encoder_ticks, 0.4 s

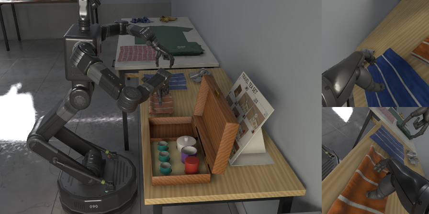R joints 59 39 -68 103 84 -63 -36, 419 -60 19, 0 1 -100, 1 100 1, 70, tips 15 4 124, 24 90 125, 6 90 125, -10 40 66, -21 39 59. L joints 81 64 -79 123 55 -69 54, 466 228 132, 0 0 -100, -99 17 0, 68, tips 15 -5 125, 24 -88 126, 6 -88 125, -10 -40 66, -21 -39 60. Torso joints 251. Base. Camera 316 -1826 870, 5 89 -45, 100 -7 -1
2722,2487,1276,3218,3006,1334,1642,70,15,4,124,24,90,125,6,90,125,-10,40,66,-21,39,59,2975,2773,1151,3452,2679,1259,2662,68,15,-5,125,24,-88,126,6,-88,125,-10,-40,66,-21,-39,60,251,0,0,2048

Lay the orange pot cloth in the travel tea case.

2713,2484,1273,3209,3001,1341,1634,70,15,4,124,24,90,125,6,90,125,-10,40,66,-21,39,59,2975,2772,1151,3451,2680,1259,2661,69,15,-5,125,24,-89,126,6,-89,125,-10,-40,66,-21,-39,60,251,0,0,2048
